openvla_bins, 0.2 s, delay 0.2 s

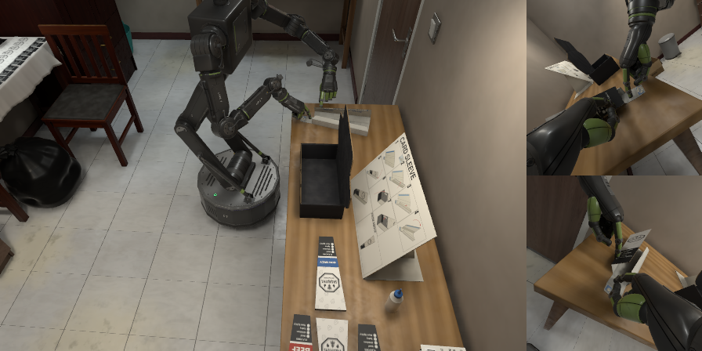R 158 -271 1720, 6 66 75, 98 8 -15, 0, tips 33 78 94, 29 112 121, 5 40 64, -10 37 59, -22 37 54. L 296 -351 1763, -1 83 56, 14 -55 82, 0, tips 33 -78 95, 29 -109 122, 5 -40 64, -10 -38 59, -22 -38 54. Base. Camera 1901, -3 -67 -74

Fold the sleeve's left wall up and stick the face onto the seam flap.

128 128 129 128 128 128 0 128 128 128 128 128 128 128 128 128 128 128 128 128 128 128 129 130 138 130 128 128 0 128 128 128 127 127 128 128 128 128 128 128 128 128 128 128 128 128 128
